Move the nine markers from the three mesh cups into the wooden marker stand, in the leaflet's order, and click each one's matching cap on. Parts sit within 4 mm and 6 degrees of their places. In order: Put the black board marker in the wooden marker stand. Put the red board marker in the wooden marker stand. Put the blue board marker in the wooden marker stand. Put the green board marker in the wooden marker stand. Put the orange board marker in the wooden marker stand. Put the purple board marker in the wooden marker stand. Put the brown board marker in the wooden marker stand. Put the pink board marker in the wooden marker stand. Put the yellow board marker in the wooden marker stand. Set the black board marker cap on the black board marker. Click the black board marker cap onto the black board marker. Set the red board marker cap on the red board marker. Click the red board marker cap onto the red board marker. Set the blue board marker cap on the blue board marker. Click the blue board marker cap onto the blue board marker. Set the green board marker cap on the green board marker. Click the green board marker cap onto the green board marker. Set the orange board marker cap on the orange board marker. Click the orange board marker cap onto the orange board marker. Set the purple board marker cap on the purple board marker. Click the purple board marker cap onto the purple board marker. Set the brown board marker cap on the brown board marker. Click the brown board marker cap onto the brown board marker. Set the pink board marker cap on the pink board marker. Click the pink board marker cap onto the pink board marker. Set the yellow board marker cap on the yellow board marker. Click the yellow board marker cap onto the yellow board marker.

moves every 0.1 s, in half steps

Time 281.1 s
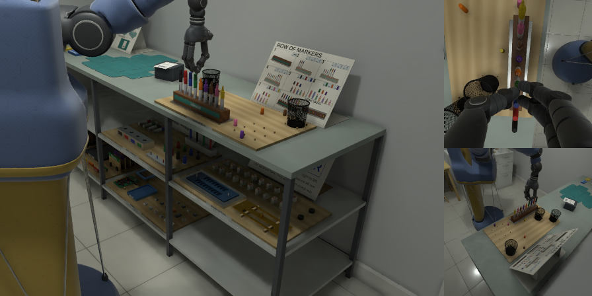C526 R477620684500600501426500432000t500492677i515509678m485509678e519489593

R498506496t500514493i500490495m500490495
R497510498t500522487i500482491m500482491
R497514498i500484492m500484492
R498516499t500513493i500489496m500490496
R498518496i500490496m500490496
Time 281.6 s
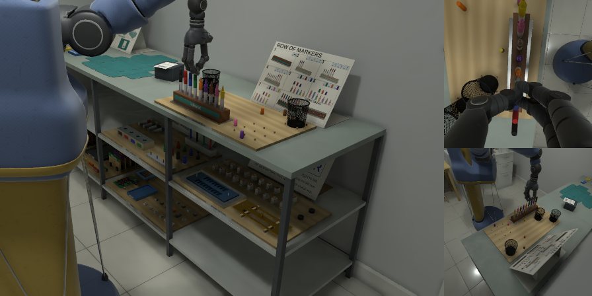C526 R477623684500600501426501432000t500497674i515506677m485506676e520490594

R498520496t500519489i500484492m500484493
R500520497
R500522497
hold
hold
R499500494t500515492i500487494m500487495
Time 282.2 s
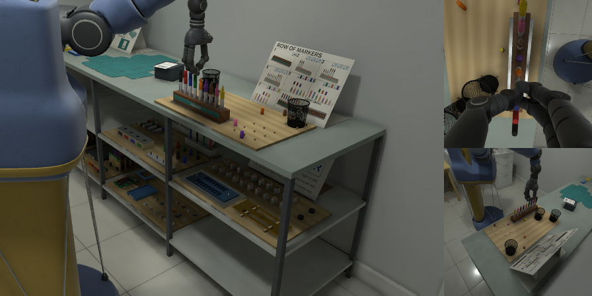C526 R477623685500600502426501432000t500498673i515506676m485506676e520491594

R501482496t500500498i500499498m500499499
R514468495498502499500t500484502i500513501m500513501
R532458492498506499500t500481502i500517502m500517502
R558472487500510500500t500481503i500516502m500516502e501494463
R581494487500514500500i500509501e509506462
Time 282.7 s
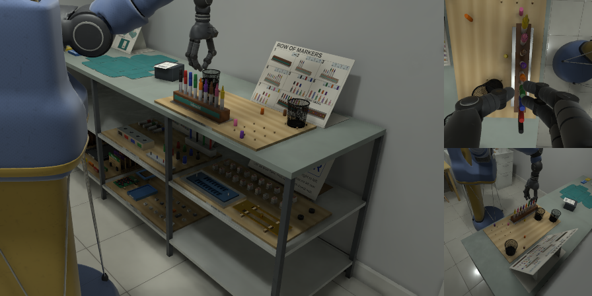C526 R484617683500600500424500435017t500480676i515520678m485520678e519488587

R595512485500516500500e515516468
R599520486500518500500
R599524486500522497500
R599526486500524497500
R598528485500524497500
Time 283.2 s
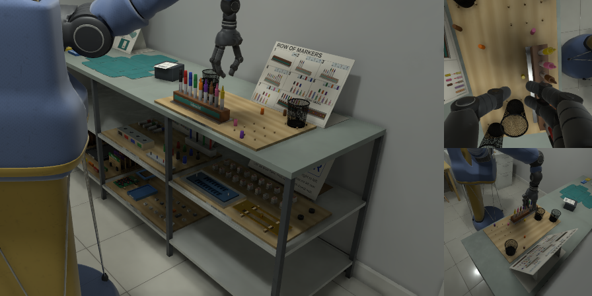C526 R511623681499600500413499450025t500475676i515523678m485523678e523493579

R598532485500522497500
R597536486500522497500
R595540485500522497500
R592546485501522496500
R585550488502520497500
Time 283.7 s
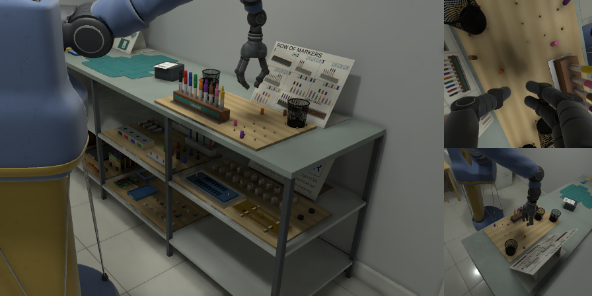C526 R537634678499600500405499469025t500475676i515523678m485523678e527500578

R569556490501514498500
R551556489500510497500
R528548494500508497500
R512532497
R501516498501502498500
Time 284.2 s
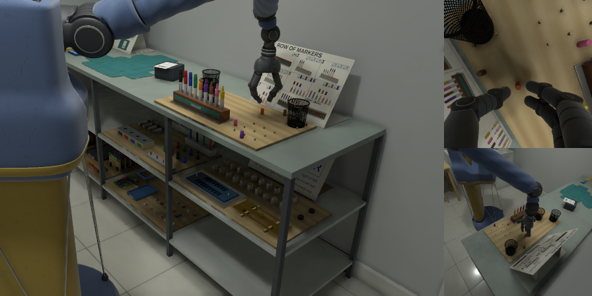C526 R550647677499600500403499478025t500475676i515523678m485523678e531508580

hold
hold
hold
R497514498
R497528498
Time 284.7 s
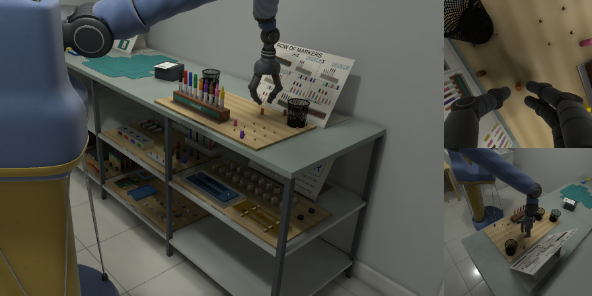C526 R549649677500600500402500478025t500475676i515523678m485523678e531509581

R500534497
R498530499
R497526498
R497520498
R498510499
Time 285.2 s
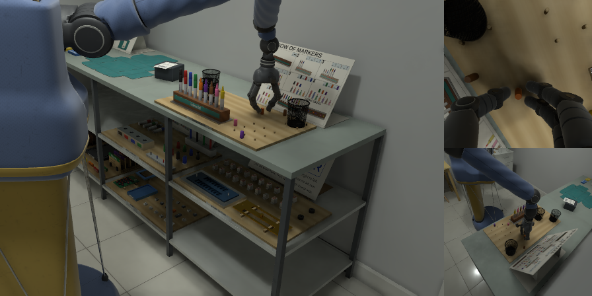C526 R549657676500600500402500478025t500475676i515523678m485523678e533514582

hold
hold
hold
R498496496
R498496493
hold
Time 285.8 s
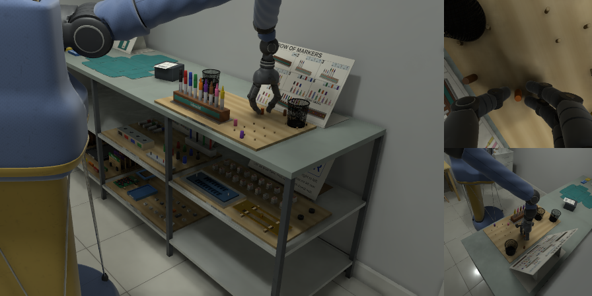C526 R549658676500600500402500478025t500475676i515523678m485523678e533514582

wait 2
Rt500503501m500497500
Rm500497500
Rt500504501m500497501
Rt500505500m500497501
Rt500506499m500497500
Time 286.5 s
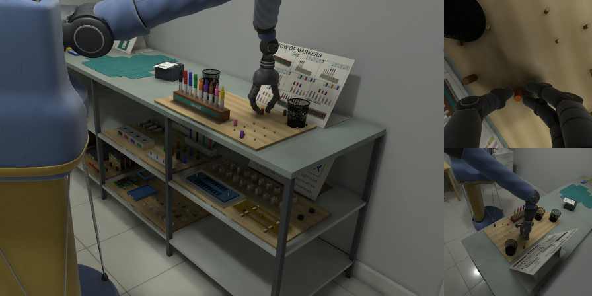C526 R549658676500600500402500478018t500481677i515523678m485520679e533514582

Rt500506499m500495500
Rm500495499
Rm500495499
Rt500502500m500495499
Rt500503500m500495499
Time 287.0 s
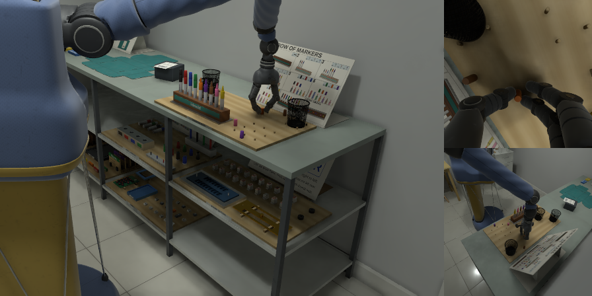C526 R549658676500600500402500478012t500485677i515523678m485515678e533514582

Rt500504500m500495499
Rt500505499m500495499
R498494499m500494498
R497478498t500504498m500493498
R494458498t500504497m500492497
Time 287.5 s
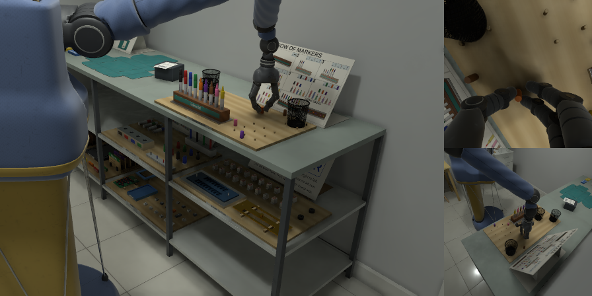C526 R549656676500600500402500478010t500486677i515523678m485514679e533513582

R480436500500494500500
R462424501500490500500
R439420501500484500500e478454493
R422422503500480500500
R411428504500478500500
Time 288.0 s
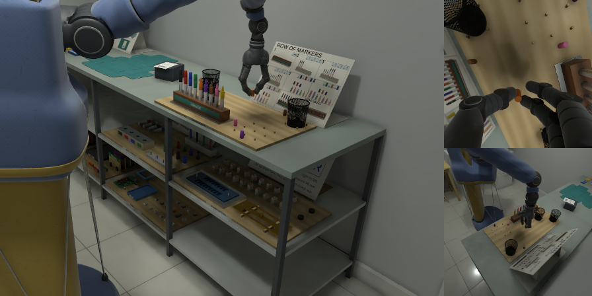C526 R535637676501600501406501466010t500486676i515523678m485514678e527501578

R404432504499478502500
R401440504499476502500
R398442504499474502500
R395446505500474503500
R395448505500476503500
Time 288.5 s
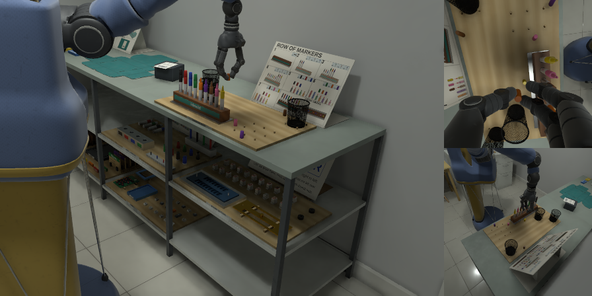C526 R509622677501600501416501446010t500486676i515523678m485514678e522492576

R395452505499478502500e487476517
R394460506499480502500e486478525
R402474505499484502500
R422492503500488503500
R450510502500492503500
